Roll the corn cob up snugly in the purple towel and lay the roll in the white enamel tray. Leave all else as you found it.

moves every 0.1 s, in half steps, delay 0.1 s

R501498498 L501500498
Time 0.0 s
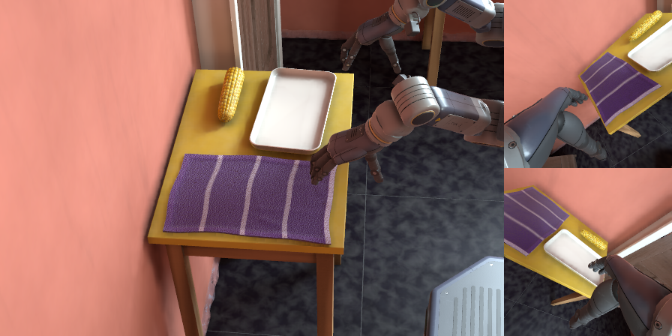C544 R556777616500600500402500522096t515488623i521606624m504606625r487607622l472604602e633773643 L534770523500600500598500478096t515512623i521394624m504394625r487393622l472396602e607765548

B504501500
B515503500
B529505500
B540507500
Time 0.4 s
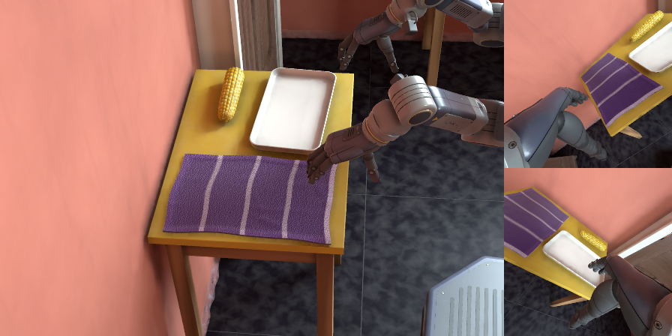C544 R553776616500600500402500522096t515488623i521606624m504606625r487607622l472604602e631773644 L531769523499600500598501478096t515512623i521394624m504394625r487393622l472396602e605765548

L491504498 B545508500
B544508500
B537507500
B525505500
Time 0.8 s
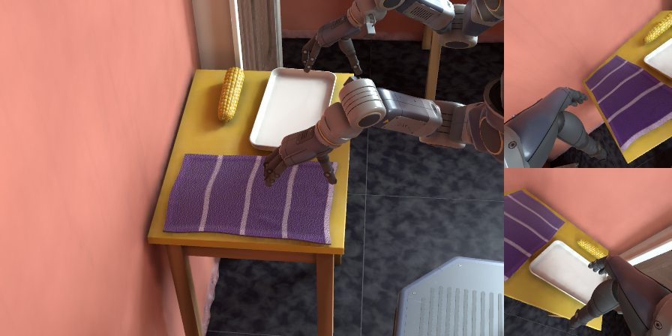C544 R531777617501600500402501522096t515488623i521606624m504606625r487607622l472604602e612773644 L509770524501600500598499478096t515512623i521394624m504394625r487393622l472396602e586765549

B511502500
hold
hold
hold
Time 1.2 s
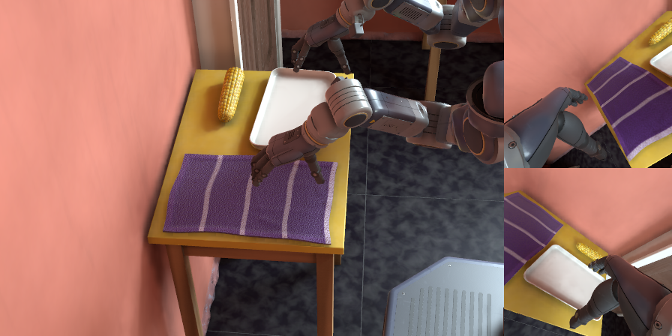C544 R528776617500600500402500522096t515488623i521606624m504606625r487607622l472604602e605773645 L506769524500600500598500478096t515512623i521394624m504394625r487393622l472396602e579765549

hold
hold
hold
hold
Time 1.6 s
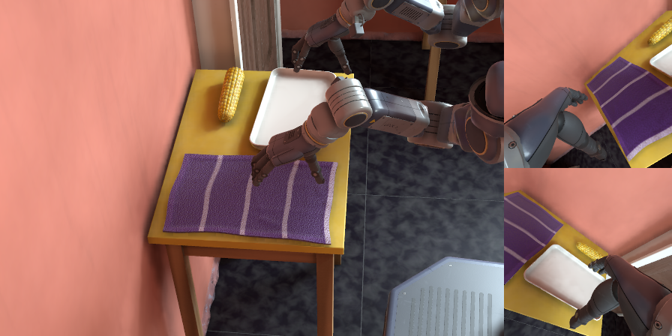C544 R527777617500600500402500522096t515488623i521606624m504606625r487607622l472604602e605773645 L505770524500600500598500478096t515512623i521394624m504394625r487393622l472396602e579765549

hold
hold
R485502505501498502500t500503501i500497501m500497500r500497500l500498501 L509508487501504502500t500497501i500503501m500503500r500503500l500502501
R464504511502496506500t500511501i500489501m500488500r500488500l500491504 L517518472501510502500t500489501i500511501m500512500r500512500l500509504
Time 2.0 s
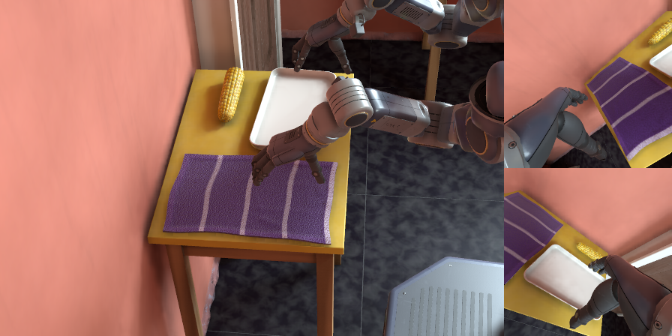C544 R527777617500600500402500522096t515488623i521606624m504606625r487607622l472604602e605773645 L506770524500600500597500477096t515512623i521394624m504394625r487393622l472396602e579765549

R441506518503494510500t500512501i500489501m500488500r500488500 L527528457501516504500t500488501i500511501m500512500r500512500
R422508525502492512500t500505500i500495500m500495500r500496500 L535536443500522506500t500488500i500512500m500512500r500512500
R411512531502490514500t500504500i500497500m500496500r500497500l501497502e478486509 L543544435500526506500t500489500i500511500m500512500r500512500l501507503
R407514530502490514500t500507501i500496500e473484508 L546546430500526506500t500488500i500511500m500512500r500512500l501514503
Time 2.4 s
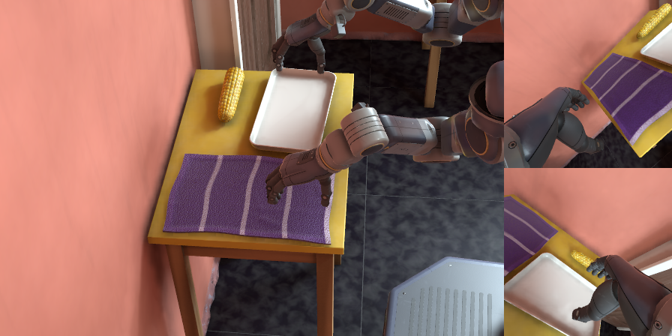C544 R512779622493600501402493517082t515499624i521595626m504595625r487596622l472596606e602772645 L512777514496600500593504464074t515498624i521409626m504408625r488408622l472405606e580771544

R407514532502492514500t500502500i500498500e470484505 L544544432500526506500t500487500i500511500m500512500r500512500l500519502
R407516532502492514500t500508500i500497500m500498500e467486502 L540540438499524504500t500489500i500511500m500512500r500512500
R407526532502492514500t500498500i500501500m500499500r500499500e464486498 L529530452501518504500t500495500i500506500m500503500r500505500l500503500
R409536531502494512500e461486495 L520522469501512502500t500491499i500505499m500503499r500505500l500502500
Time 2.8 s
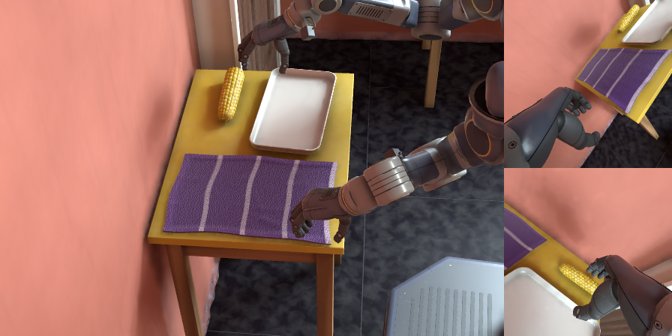C544 R491783629484599501402484510071t515505625i521591626m504592625r488594622l473594607e595768647 L521786500492600501585507448045t515483625i521423626m504424625r488424622l472424609e580778535

R419546529500496508500i500501500m500501500 L512512484500506500500t500499500i500504500m500503500r500503500
R428550526 L505502494500502500500t500497500i500503500
R447542518501500504500 Lt501487498i500508499m500504500
R466528510 Lt500499500i500501500m500501500
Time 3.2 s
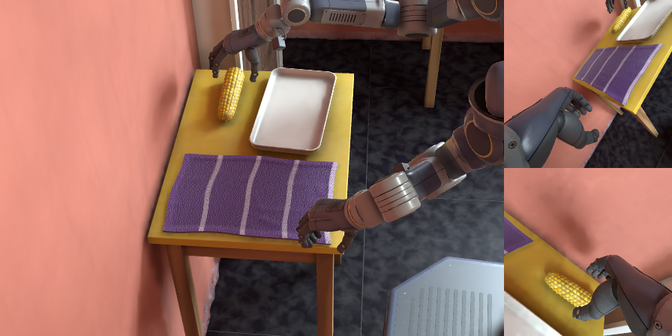C544 R474793635480598501402480507076t515502625i521592626m504593625r488593622l473594607e586765645 L522788497491600501583508444037t515479624i521428625m504427625r488427622l472425609e579780532

R484514503 Li500499500
hold
Li500498500
L502500499
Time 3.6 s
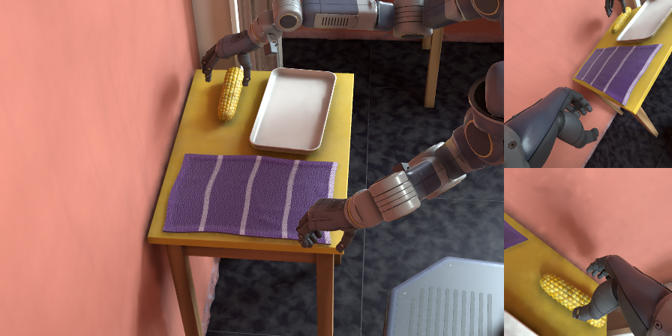C544 R471796636479598501402479507076t515501625i521592626m504593625r488593622l473594607e583764644 L522788497491600501583508444035t515478624i521428625m504428625r488427622l472425609e579780532

hold
hold
R502498499
hold
L503500497
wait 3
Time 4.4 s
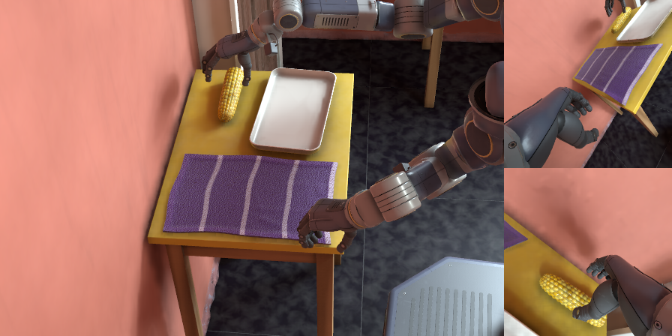C544 R471796636479598501402479507076t515501625i521592626m504593625r488593622l473594607e584764644 L522788497491600501583508444036t515479624i521428625m504428625r488427622l472425609e579780532

R503518497500502500500t500502500i500497500m500497500r500497500l500498501
R506536498500506500500
R508544498500506500500
R506542498500504500500
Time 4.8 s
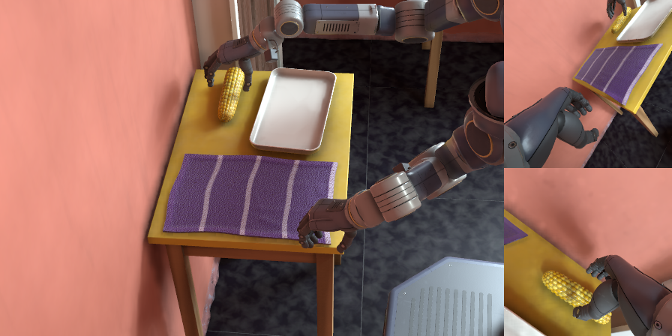C544 R471801636479598502403479510072t515503625i521590626m504590625r488590622l473592608e584766642 L522788497491600501583508444036t515479624i521428625m504428625r488427622l472425609e579780532

R504538499t500506500i500497500m500498500e502508493
R501532498t500499500i500500499m500499500e501504496
R502518499t500506500i500497500m500498500e499502496
Rt500498499i500502500m500501500e499500498
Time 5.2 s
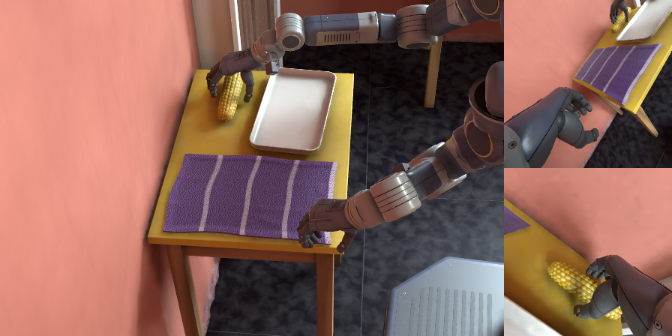C544 R472809636479598502403479511068t515505625i521588625m504589625r488590622l473592608e586769640 L522788497491600501583508444036t515479624i521428625m504428625r488427622l472425609e579780532

R502500499m500501500
Rt500501500i500495500m500496500r500496500l500496501
Rt500505500i500495500r500495500l500495501
Ri500495500m500495500r500495500l500495500
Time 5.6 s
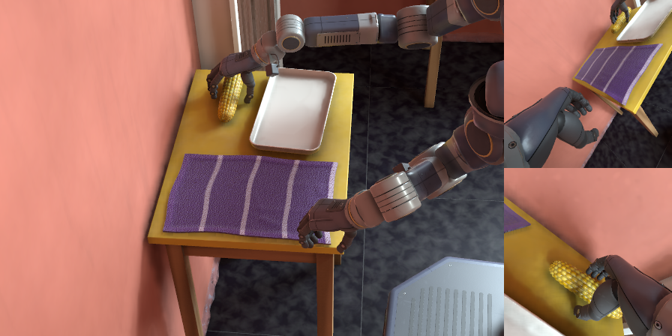C544 R472809636479598502403479511065t515506624i521586625m504587625r488588622l473589609e586769640 L522788497491600501583508444036t515479624i521428625m504428625r488427622l472425609e579780532

Rt500504500i500495500m500495500r500495500l500495500
Rt500504500i500495500m500495500r500495500l500496500
Rt500504500i500495500m500495500r500495500l500495500
Rt500504500i500495500m500495500r500495500l500495500
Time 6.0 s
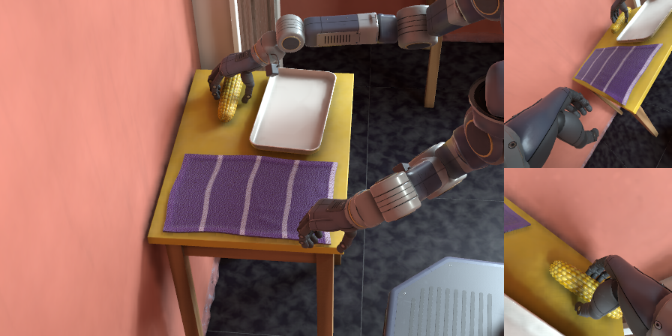C544 R472809636479598502403479511053t515512624i521580625m504581625r488582622l473583609e586769640 L522788497491600501583508444036t515479624i521428625m504428625r488427622l472425609e579780532

Rt500504500i500495500m500495500r500495500l500495500
Rt500504500i500495500m500495500r500495500l500495500
Rt500504500i500495500m500495500r500495500l500495500
Rt500504500i500495500m500495500r500495500l500495500
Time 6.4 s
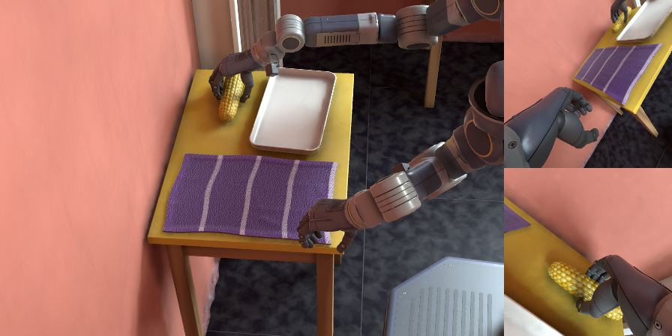C544 R472809636479598502403479511044t515516624i521574626m504575625r488575622l473576609e586769640 L522788497491600501583508444036t515479624i521428625m504428625r488427622l472425609e579780532

Rt500503500i500498500m500499500r500494500l500495500
Rt500510498i500496499m500499499r500499500
Rt501518497i500493499m500498499r500498499
R502496499t501519496i500492498m500496498
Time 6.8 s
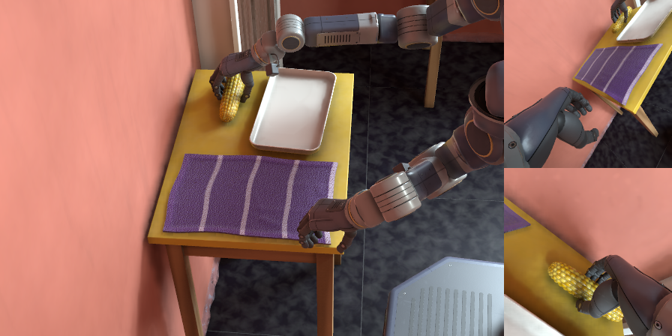C544 R472809636479598502403479511041t515517624i521573626m504573625r488573622l473571609e586769640 L522788497491600501583508444036t515479624i521428625m504428625r488427622l472425609e579780532

R502480499t500519497i500490498m500494499
R501456498i500489498l500499500
R505430488
R509416474t500519496
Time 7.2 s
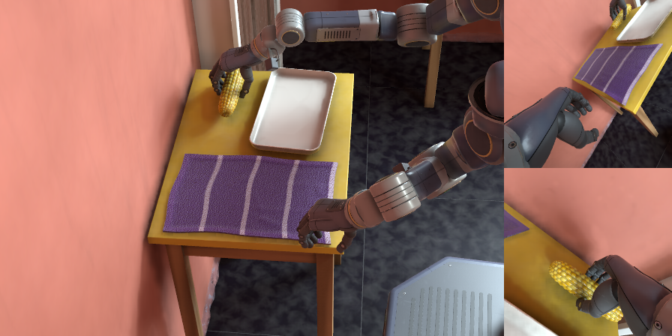C544 R472804636480598502403479511040t516518625i521572625m504573626r487573622l473570609e585768641 L522788497491600501583508444036t515479624i521428625m504428625r488427622l472425609e579780532

R519432444500502500500e493492504
R527462415
R530486399
R531496395502502499500
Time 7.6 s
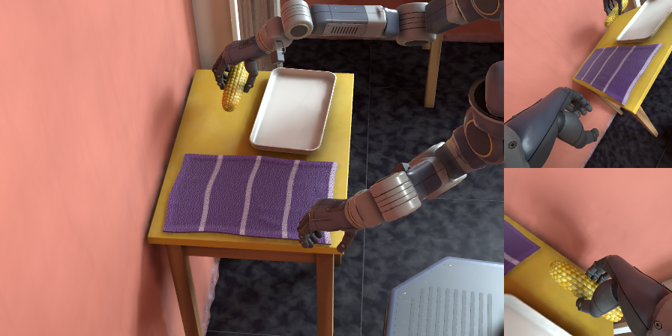C544 R476792622479598502403479512040t516518625i521572626m504573626r487573622l473570609e585767641 L522788497491600501583508444036t515479624i521428625m504428625r488427622l472425609e579780532

R534498396
R534498396e488514472
R532498397e483510472
R532498397e480510466
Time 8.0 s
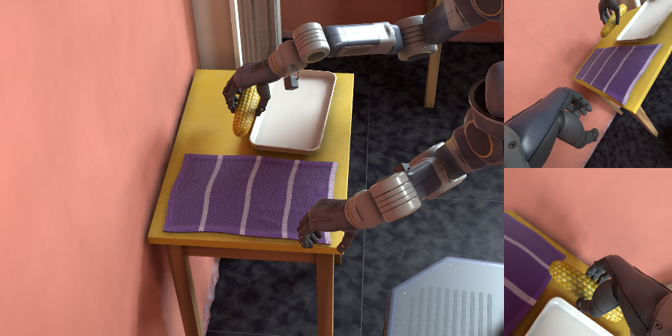C544 R483792600479598503403479513040t516518625i521572626m504573626r487573622l473570609e584772634 L522788497491600501583508444036t515479624i521428625m504428625r488427622l472425609e579780532

R534500396500502500500e476508463
R534500398e471504461
R532498398e468500457
R532498398e465498454
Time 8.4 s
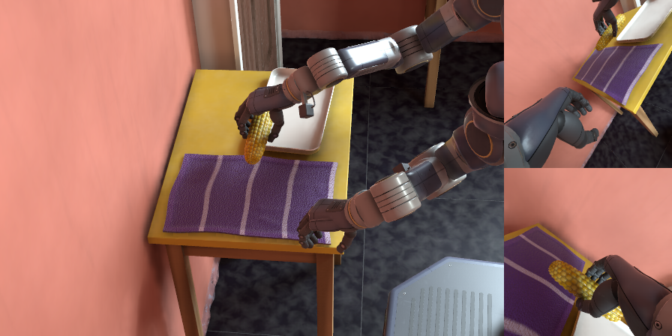C544 R490792577479598503403479514040t516518625i521572626m504573626r487573622l473570609e579774626 L522788497491600501583508444036t515479624i521428625m504428625r488427622l472425609e579780532

R534500396t499519496l500499500e462496451
R531504401500502500500e466494448
R526528419e482500453
R521554444
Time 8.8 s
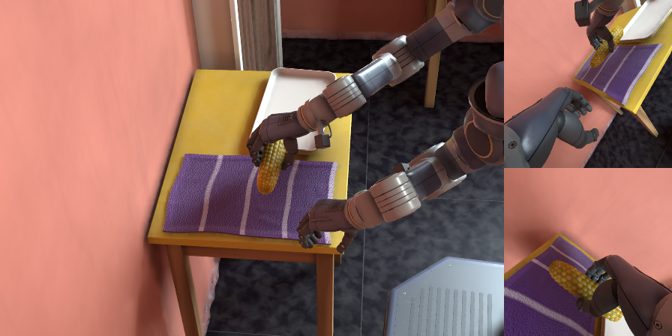C544 R496793555479598503403479515040t516518625i521572626m504573626r487573622l472570609e571774616 L522788497491600501583508444036t515479624i521428625m504428625r488427622l472425609e579780532

R512558471
R503548491
R500538500
R502528501
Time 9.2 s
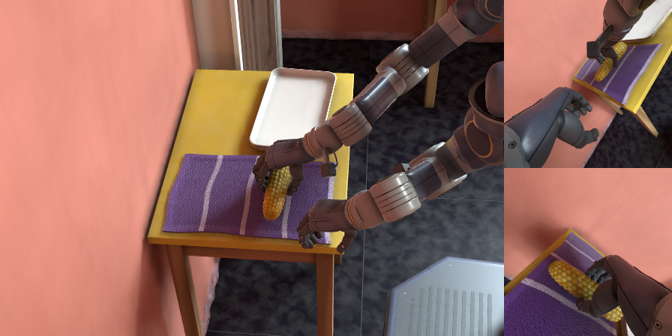C544 R498805550480598504403479515040t516518625i521572626m504573626r487573622l472570609e573776611 L522788497491600501583508444036t515479624i521428625m504428625r488427622l472425609e579780532

R502514501
hold
R502500501
hold
Rt499514498i499492499m500496499r500499500
Rt499505500i500497500m500499500
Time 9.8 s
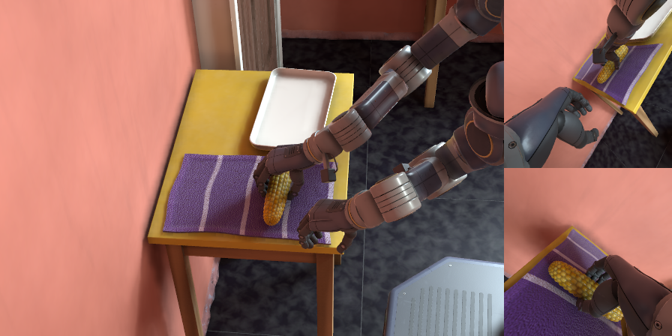C544 R498808550479598504403479514040t516518625i521572626m504573626r487573622l473570609e575778611 L522788497491600501583508444036t515479624i521428625m504428625r488427622l472425609e579780532

Rt500499500i500501500m500501500r500501500l500501500
Rt500498500i500502500m500502500r500502500l500503500
Rt500497500i500503500m500503500r500504500l500504500
Rt500496500i500504500m500504500r500505500l500505500
Rt500491499i500512499m500511499r500510500l500513500
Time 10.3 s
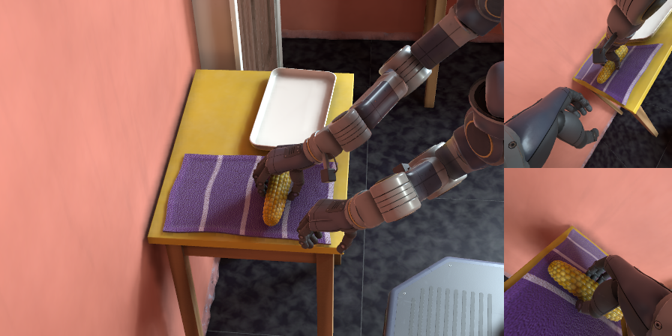C544 R498808550479598504403479515046t516514625i521575626m504576626r487576622l473573609e575778611 L522788497491600501583508444036t515479624i521428625m504428625r488427622l472425609e579780532

Rt500494499i500510499m500509499
Ri500506500
Ri500501500r500502500l500503500
R502496499l500503500
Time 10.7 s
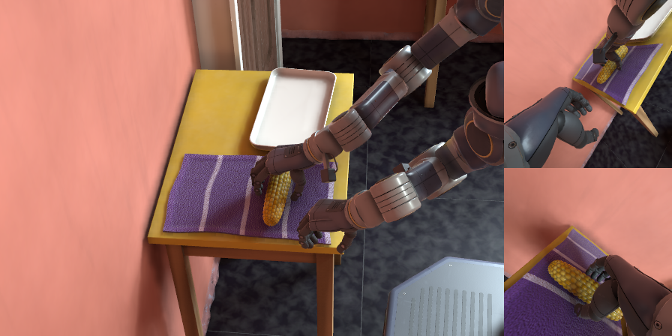C544 R498808550479598503403479515063t515508624i521586625m504585625r487585622l473585609e575778611 L522788497491600501583508444036t515479624i521428625m504428625r488427622l472425609e579780532

R502484499
R502468501 L502500501
R515452508501496498500e489490514 L502504514
R530446518501490496500t500506500i500496500m500496500r500496500l500496500e499494525 L501510531502498499500
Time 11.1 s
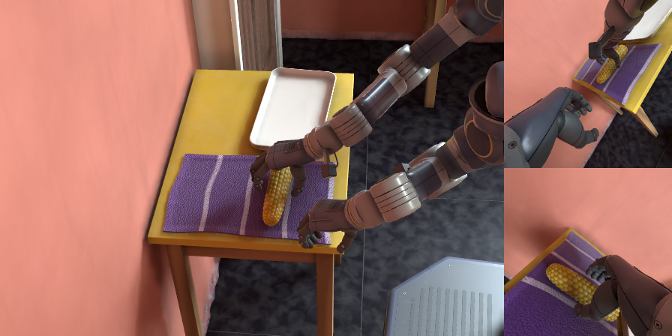C544 R499804550480598503403479514063t515508624i521585625m504585625r487586622l473588609e574777611 L522788497491600501583508444036t515479624i521428625m504428625r488427622l472425609e580780532

R553468532500482494500t500514500i500488500m500488500r500488500l500488500e535512540 L502520554502496499500e558476547
R575496542500476492500i500488500m500488500r500488500e571528548 L501528573502494499500e580462559
R585508548499474490500t500503500i500499500m500501500r500495500l500496500e591532546 L502532585502494499500e593454558
R583510546501474489500t500507500i500497500m500500499r500497500l500497500e597530538 L503534587502494499500e592448550
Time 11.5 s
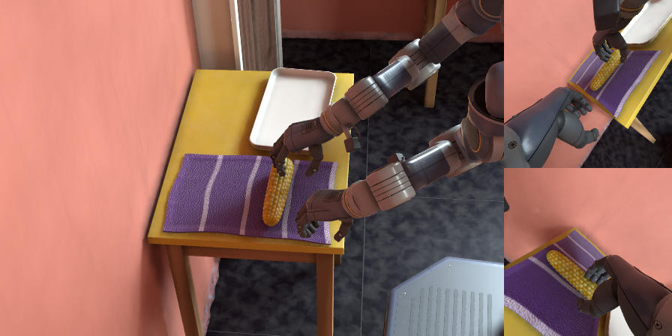C544 R512799557484599501401484500040t516520624i521574625m504574625r487575622l473577609e582779619 L522794510492600503585508447036t515479624i521428625m504428625r488427622l472425609e591775541

R575518542501474489500t499498500i500499500m500500501e599524531 L503540580502494499500
R567526536500478492500t500504499i500495499m500496500e592514529 L502546570502494499500
R542536523500486494500t500500501i500498500m500499500e567506522 L501550544
R517544509t500502500 L501550516501498502500
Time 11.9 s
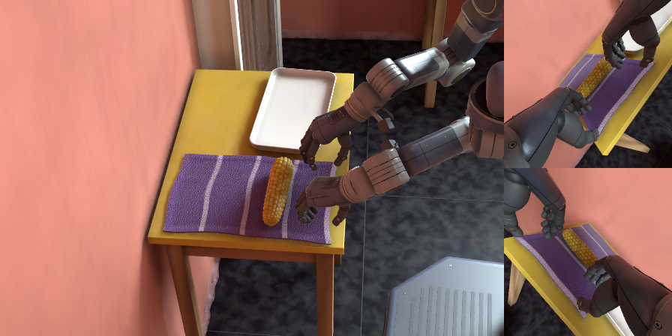C544 R527803566490600498402490482038t515521624i521573625m504575625r487573622l473575609e603785626 L523803527493600504587508451036t515479624i521428625m504428625r488427622l472425609e609765549

R504540501t500508499i500496500m500498500 L498540501
R500528500t500501500i500499500m500500501 L499526498
R500520500t500498500i500501500m500497500 L501520498
R502518499t500495501m500498500 L502518499
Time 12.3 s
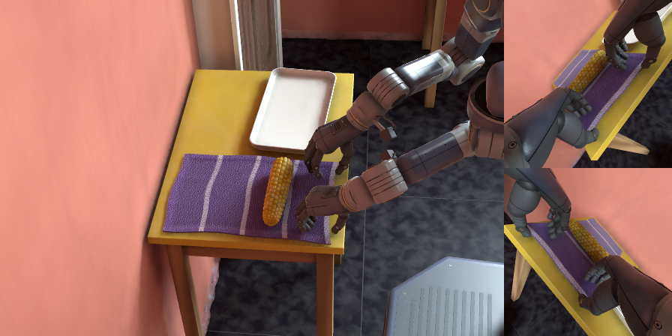C544 R528811566492600499402492481032t515525624i521570625m504574625r487573622l473575609e609785628 L522811528492600504587509452036t515479624i521428625m504428625r488427622l472425609e613764549

R502514499500500500500 L501516498
Rt500495501
Rt500493501
Rt500492502
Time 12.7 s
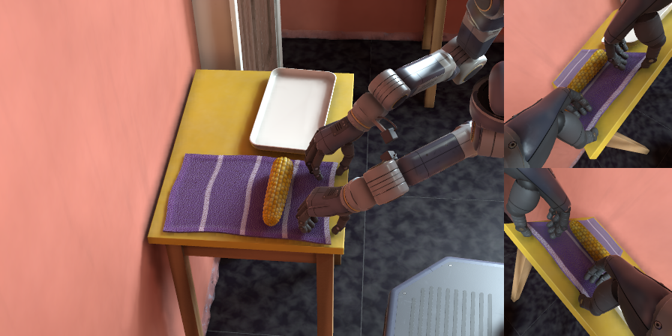C544 R528811566491600498402491481032t515526623i521572625m504573625r487573622l473575609e610785628 L523811528492600504587509452035t515477624i521427625m504427625r488427622l472425609e613764548

Rt500497502i500497500m500496500r500496500l499498500 L498514501t500500501i500503500m500503500r500504500l500504500
R498510499t500500501i500495500m500495500r500495500l500496500 L496512501t500498501i500504500m500505500r500505500l500506500
R494508500t500501501m500495500r500495500l500496500 L494508502i500504500m500505500r500505500l500506500
R491508498t500502501i500495500m500495500r500495500l500495500 L492508502t500497500i500505500m500505500r500505500l501505500
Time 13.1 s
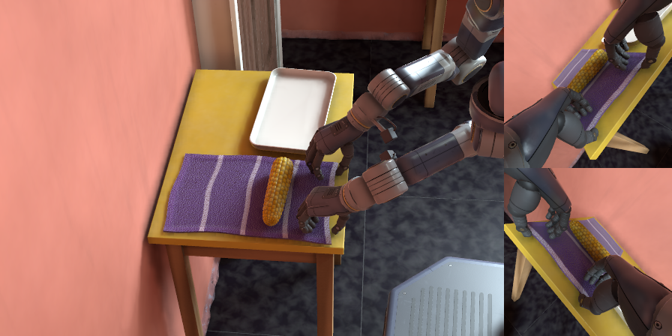C544 R528811566492600498402491481028t515526624i521569625m504569625r487569622l473572609e609785628 L522811528493600503587508452032t515478624i521430625m504431625r488431622l472430609e613764548

R489508499i500495500m500495500r500495500l500495500 L490508503t500495500i500505500m500505500r500505500l501505500
R489510499t500505500i500495500m500495500r500494500l500495500 L490508503i500505500m500505500r500505500l500505500
R489510499t500508499i500495500m500495500r500494500l500495500 L492508502t500494500i500505500m500505500r500505500l500504500
R491510498i500495500m500495500r500494500l500494500 L492508502t500493500i500505500m500505500r500505500l500504500
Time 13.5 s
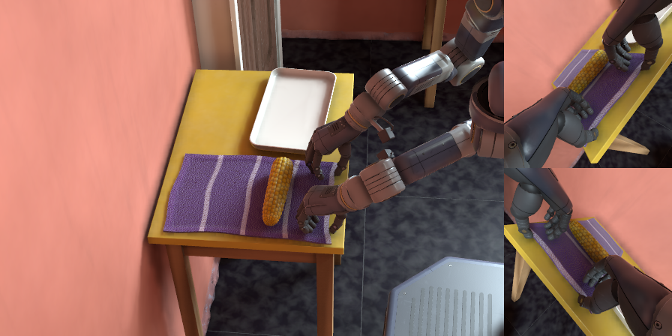C544 R527811566492600498402492481023t515525625i521563625m504563625r487562622l473566609e608785627 L521811528492600504587508452026t514477625i521436625m504437625r488437622l472436609e612765549

R491510498t500507500i500495500m500495500r500494500l500494500 L492508502i500505500m500505500r500505500l500504500
R491508498t501506500i500494500m500494500r500494500l500494500 L492508502t501492500i500505500m500505500r500505500l500504500
R492508500t501506500i500494500m500494500r500494500l500494500 L492508502t501492500i500505500m500506500r500505500l500504500
R489510499t501507500i500494500m500494500r500494500l500494500 L492508502t501491500i500506500m500506500r500505500l500504500
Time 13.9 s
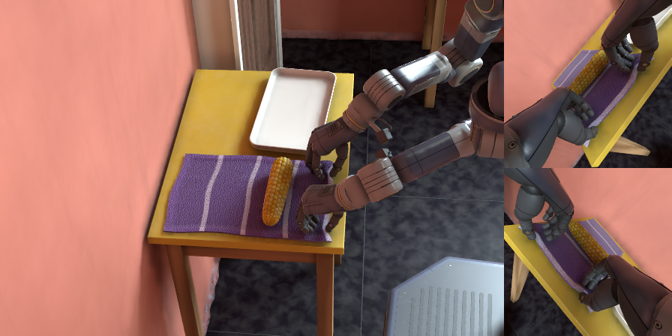C544 R526811566492600498402491481011t515531625i521557626m504557626r487555622l473559610e607785626 L520811529492600504587508452016t514473625i521442626m504442626r488443622l472441609e611765549

R491508498t500507499i500493499m500494499r500494500l500494500 L492510502t501491499i500506500m500506500r500506500l500505500
R494508500t500507499i500494499m500494499r500495500l500494500 L494510502t500491499i500506499m500506499r500506500l500505500
Rt500508499i500494498m500494499l500495500 Lt500491499i500506499m500506499r500506500l500505500
Rt500504499i500496499m500496499 Li500505499m500506500l500505500
